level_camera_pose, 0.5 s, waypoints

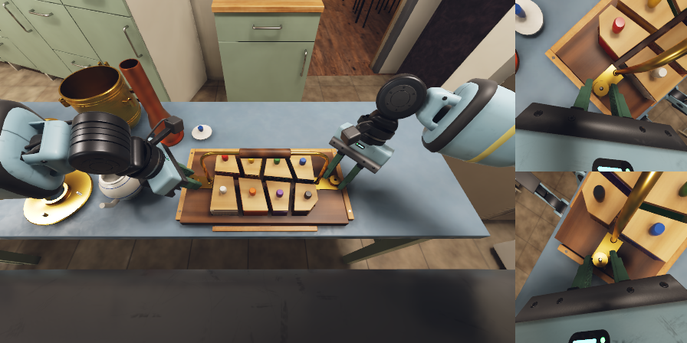R 188 416 235, -30 91 -29, -71 0 70, 31. L -158 415 233, 32 92 24, 58 1 -82, 31. Base. Head 0 58. Camera 1199, 0 85 52, 100 0 0
R547604309470591471429500570031 L460604308532592524558501418031 B500500500 E500500

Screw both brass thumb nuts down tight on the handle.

R547604309499591459400499500031 L461604308504591541599501488031
